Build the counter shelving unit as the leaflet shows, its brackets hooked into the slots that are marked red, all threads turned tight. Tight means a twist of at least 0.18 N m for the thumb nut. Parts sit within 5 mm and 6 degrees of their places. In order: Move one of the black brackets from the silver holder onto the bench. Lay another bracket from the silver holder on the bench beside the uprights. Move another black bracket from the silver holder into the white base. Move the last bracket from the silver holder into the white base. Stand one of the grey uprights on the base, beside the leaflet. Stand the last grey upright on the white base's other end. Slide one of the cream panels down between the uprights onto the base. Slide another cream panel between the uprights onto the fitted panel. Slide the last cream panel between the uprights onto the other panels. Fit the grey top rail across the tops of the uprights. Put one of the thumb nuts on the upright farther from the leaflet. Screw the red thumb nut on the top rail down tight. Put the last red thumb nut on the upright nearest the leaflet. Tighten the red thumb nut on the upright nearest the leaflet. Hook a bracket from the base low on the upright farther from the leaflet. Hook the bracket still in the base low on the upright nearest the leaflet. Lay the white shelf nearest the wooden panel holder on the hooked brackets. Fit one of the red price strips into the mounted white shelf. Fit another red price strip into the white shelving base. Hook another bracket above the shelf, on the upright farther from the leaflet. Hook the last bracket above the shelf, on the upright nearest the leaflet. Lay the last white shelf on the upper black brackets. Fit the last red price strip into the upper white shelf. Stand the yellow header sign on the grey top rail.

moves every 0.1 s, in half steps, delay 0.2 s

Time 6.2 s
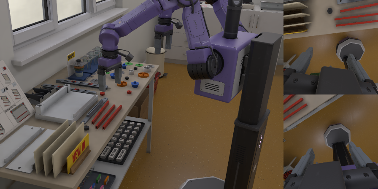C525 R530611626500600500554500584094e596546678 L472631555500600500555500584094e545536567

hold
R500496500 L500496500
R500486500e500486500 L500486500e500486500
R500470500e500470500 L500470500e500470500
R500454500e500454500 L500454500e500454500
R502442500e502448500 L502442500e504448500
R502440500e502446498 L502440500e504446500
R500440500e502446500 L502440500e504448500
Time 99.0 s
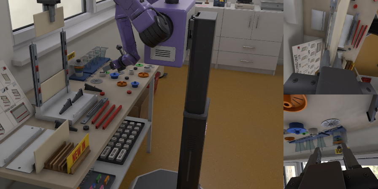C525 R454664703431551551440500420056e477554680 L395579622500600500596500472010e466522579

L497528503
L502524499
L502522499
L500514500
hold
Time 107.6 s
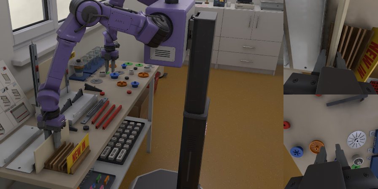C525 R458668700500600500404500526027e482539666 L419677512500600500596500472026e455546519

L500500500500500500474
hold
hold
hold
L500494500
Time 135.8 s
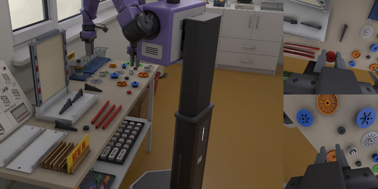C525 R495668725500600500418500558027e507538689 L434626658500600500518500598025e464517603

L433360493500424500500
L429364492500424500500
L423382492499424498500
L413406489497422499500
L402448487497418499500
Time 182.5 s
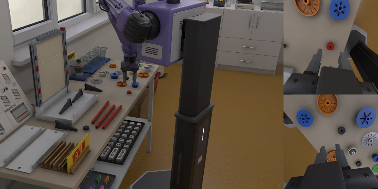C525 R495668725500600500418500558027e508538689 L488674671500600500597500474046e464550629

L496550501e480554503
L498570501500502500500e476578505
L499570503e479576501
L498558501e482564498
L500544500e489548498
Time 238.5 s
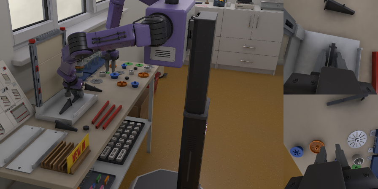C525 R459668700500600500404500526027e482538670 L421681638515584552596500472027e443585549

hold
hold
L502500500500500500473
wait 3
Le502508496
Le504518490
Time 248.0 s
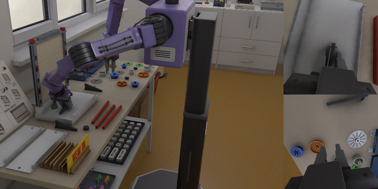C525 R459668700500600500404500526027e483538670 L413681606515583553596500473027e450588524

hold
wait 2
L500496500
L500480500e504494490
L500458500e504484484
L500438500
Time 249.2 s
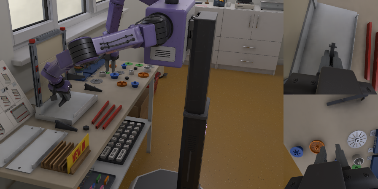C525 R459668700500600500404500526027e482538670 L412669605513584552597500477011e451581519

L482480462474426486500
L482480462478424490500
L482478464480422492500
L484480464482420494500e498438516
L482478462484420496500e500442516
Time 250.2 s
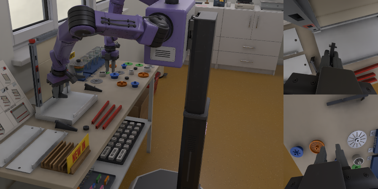C525 R459668700500600500404500526027e482538670 L405659589481596520561495579011e451555522

L462502492496466502500
L456510504
L466510506
hold
L496500502
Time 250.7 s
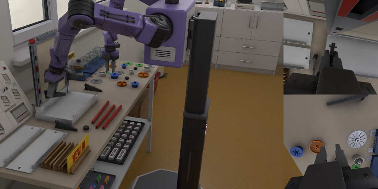C525 R459668700500600500404500526027e483538670 L398658586473596508528500596011e449551529

hold
hold
L492500504
L484500506500500498500
L478500506
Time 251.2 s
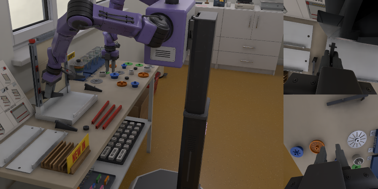C525 R459668700500600500404500526027e483538670 L396659586473596508528500596011e448551530

L480498504
L488498502
hold
hold
hold
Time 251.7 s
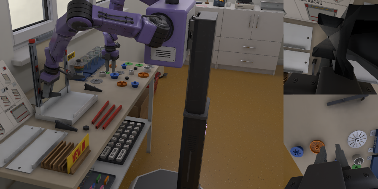C525 R459668700500600500404500526027e483538670 L393659587474596507528500596011e448553532

L496500502
L502500500e502502492
L504500498
L504500498
hold
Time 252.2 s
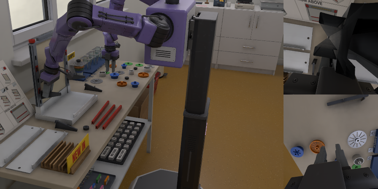C525 R459668700500600500404500526027e483538670 L393659587473596508528500596011e448553532

L502498498
L498498498
L492500500
L490500502
L490500504
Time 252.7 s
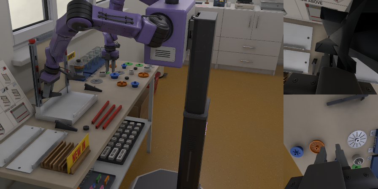C525 R459668700500600500404500526027e482538670 L393659586473596508528500596011e448553531

L490500504
hold
hold
hold
L498502500
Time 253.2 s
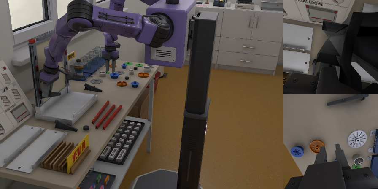C525 R459668700500600500404500526027e482538670 L393658587474596507528500596011e448553531

L504502498
L506502498
L508502498
L506498502
L504498504
L498498506
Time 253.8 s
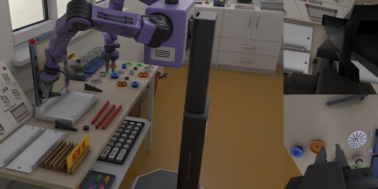C525 R459668700500600500404500526027e482538670 L393659587473596508528500596011e448553531

L494500504
L490500504
L488500504
hold
hold
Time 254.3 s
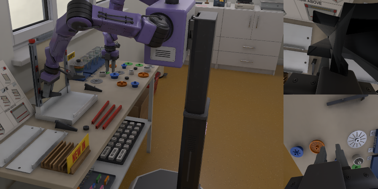C525 R459668700500600500404500526027e482538670 L393659587474596508528500596011e448553532

hold
L496500502
L502500500
L504500498
L504498498
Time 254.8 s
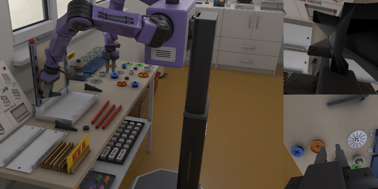C525 R459668700500600500404500526027e483538670 L393659587474596507528500596011e447553532

hold
L502496496
L498496498
L492498500
L488500502
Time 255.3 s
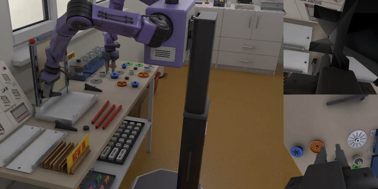C525 R459668700500600500404500526027e482538670 L394658587473596508528500596011e448552531

L488500504
hold
hold
hold
L504500500502500502500e504498490
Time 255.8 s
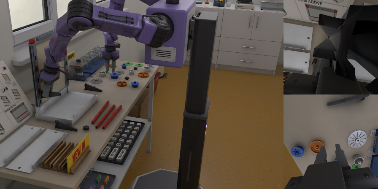C525 R459668700500600500404500526027e483538670 L393658587474596507528500596011e448553532

L516502496502498504500e506494486
L518502496
L516502498500500502500
hold
hold
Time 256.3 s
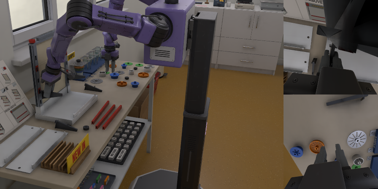C525 R459668700500600500404500526027e482538670 L395659586472596508528500596011e448552530

hold
L490500500500498500500
L482500500500496500500
L478498502
L480498504
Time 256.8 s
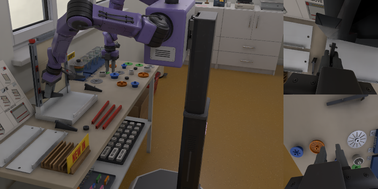C525 R459668700500600500404500526027e482538670 L395659586472596508527500596011e448552530

L486498504
hold
hold
hold
L496500500
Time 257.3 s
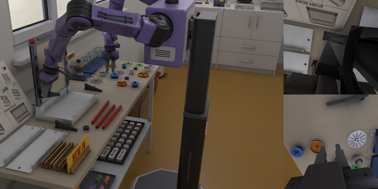C525 R459668700500600500404500526027e482538670 L391659587472596508526500596011e447553532

L492500502
L492502502
L492502502
L492508502
L492516502
L492518502
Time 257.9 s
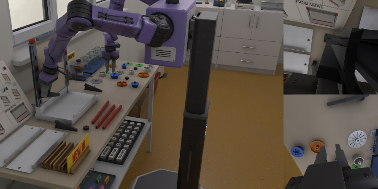C525 R459668700500600500404500526027e482538670 L391659587472596508527500596011e447553532

L492514502
L492508502
hold
hold
L492506502500500500513
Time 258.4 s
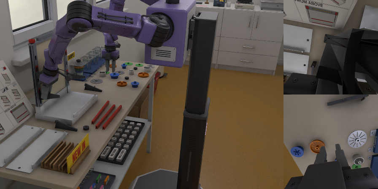C525 R459668700500600500404500526027e482538670 L391661587472596508526500596011e447554533

L492504502
hold
L500494500
L510476498e508488486
L518456496e514476476
L522442494
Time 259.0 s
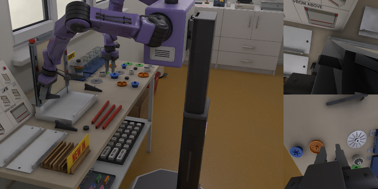C525 R459668700500600500404500526027e482538670 L390661587472596508527500596024e446555534

L526438488498504500500
L540440456492528496500
L554448420484554494500e553484406
L555476400480574490500e557508394
L549506400480584490500e549530408
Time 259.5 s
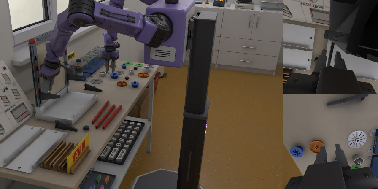C525 R459668700500600500404500526027e482538670 L395650585472596507531502595024e451548526

L541532404480586488500e542542424
L537546408482586488500
L537550408482586488500
L537548406482586488500
L539552406484586488500
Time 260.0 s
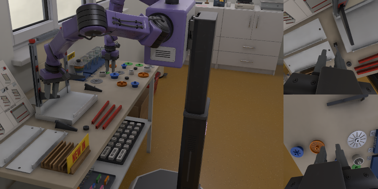C525 R459668700500600500404500526027e483538670 L405651563484598507579509560024e462553506

L539558408486586488500
L539566410488586488500
L537570416490582488500e524542474
L528550440494556492500e516528484
L514526470496528496500e508516492
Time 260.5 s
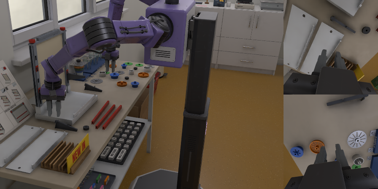C525 R459668700500600500404500526027e483538670 L414663543496600502600504498024e469561497

Le502506498
L500500500
L500498500500500500500
hold
L500500500
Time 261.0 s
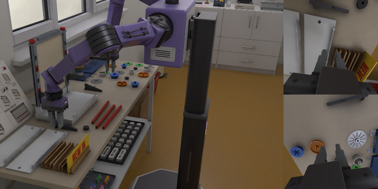C525 R459668700500600500404500526027e483538670 L417669536500600500596500474024e472565495

L500502496
L494516478
L488534454500502500500
L484548440
L482554436
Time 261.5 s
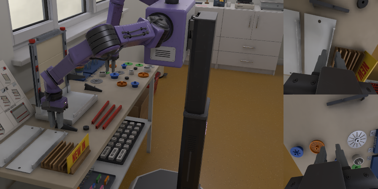C525 R459668700500600500404500526027e482538670 L417670534500600500596500474024e472565495

L484560444
L486562452
L492556468
L496544482
L498528494
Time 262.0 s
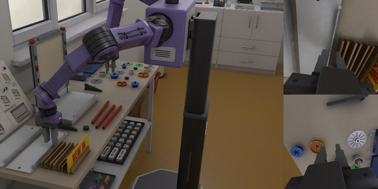C525 R459668700500600500404500526027e482538670 L413682522500600500596500473024e468569497

hold
hold
hold
hold
L500498500500500500476
hold
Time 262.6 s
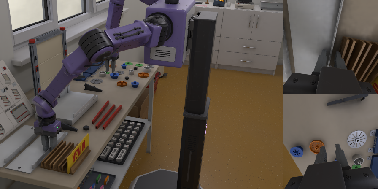C525 R459668700500600500404500526027e482538670 L413688520500600500596500473024e466571500

hold
L500500500
L500482500
L500450500
L500408510
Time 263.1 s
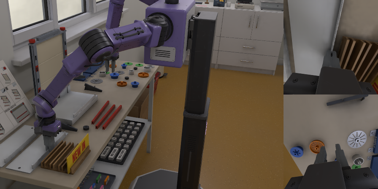C525 R459668700500600500404500526027e482538670 L413688520500600500596500473002e466571500

L506376528e564476454
L508358546e568488454
L510352554e560496464
L510358560
L512372568
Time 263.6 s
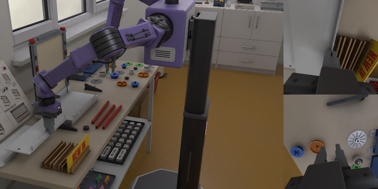C525 R459668700500600500404500526027e483538670 L413666524500600500596500473002e475567492

L517392582
L519414594
L523438610500502500500
L527462624
L531482638e432444560
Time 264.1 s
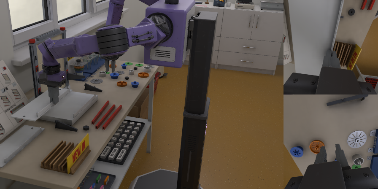C525 R459668700500600500404500526027e482538670 L416642541500600500596500473002e480564490

L533500648
L533508654
L535514656
L533514656e425470616
L531514658e431482624
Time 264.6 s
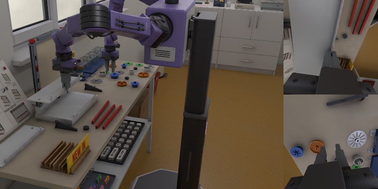C525 R459668700500600500404500526027e482538670 L423640571500600499596499472002e464551505

L525512658e439492632
L519512660e449496636
L513508632
L506504582
hold
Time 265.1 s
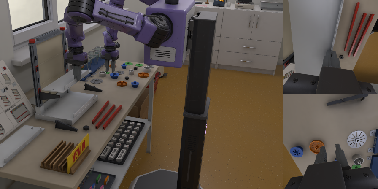C525 R459668700500600500404500526027e483538670 L428643605500600499596499472002e449546533

hold
L500498498
hold
L490502504500500500500
L474506506500500498500
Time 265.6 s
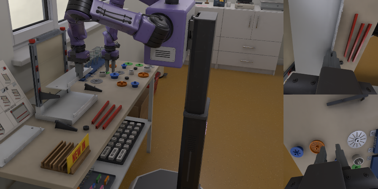C525 R459668700500600500404500526027e483538670 L429643612500600500596500472002e447546542

L460510508500500496500
L458514508
L464516506
L474516506
L484518504
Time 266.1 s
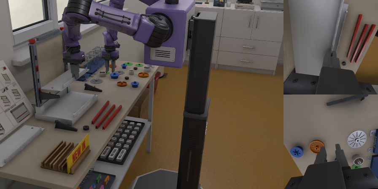C525 R459668700500600500404500526027e483538670 L422646613503600499596497472002e446549544

L492522502
L498524500
L500524498e496516500
L500518500
hold
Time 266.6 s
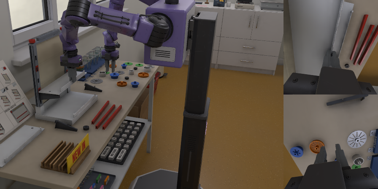C525 R459668700500600500404500526027e483538670 L420651614502600499596497472002e445553547

hold
hold
hold
L502500500500500498524
hold
L500498500
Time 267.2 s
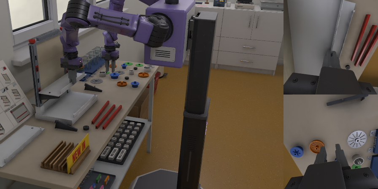C525 R459668700500600500404500526027e483538670 L419652614501600500596499472002e444554547

L500492500
L500472500
L506452498
L538448490
L574464484e516462466
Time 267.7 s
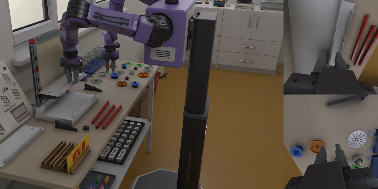C525 R459668700500600500404500526027e483538670 L420651614502600500596498472026e444554546

L598504481e510480476
L604542485e502498492
L604570489500500500500e496508510
L604578491500500502500e492514524
L606580491e490518536
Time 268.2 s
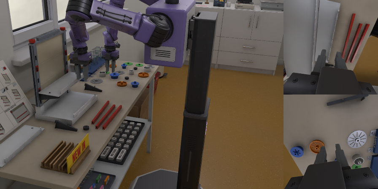C525 R459668700500600500404500526027e482538670 L434647611502600500596498472026e447547542

L606578489e488524542
L606578489e488532552
L600574491500500502500e486538550
L570552494e490532536
Le496518518
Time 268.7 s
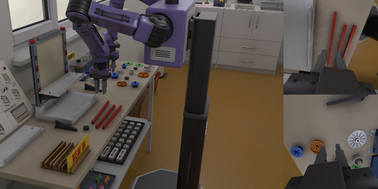C525 R459668700500600500404500526027e483538670 L457664609500600500596499472026e445552549

hold
hold
hold
L494518480500502498500
L488536462
